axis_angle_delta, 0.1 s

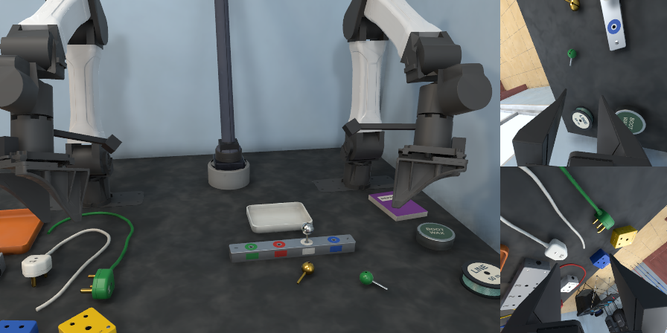R 334 -298 113, 45 -2 -89, 60 75 28, 75. L 365 238 111, 41 -20 -89, -77 46 -45, 50. Camera 969 -110 439, -91 15 -38, 16 99 1

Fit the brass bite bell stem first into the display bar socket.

left position: 0.5 -1.8 0.0; rotation: 0.34 -0.24 -0.91 12.5; gripper: 4.5
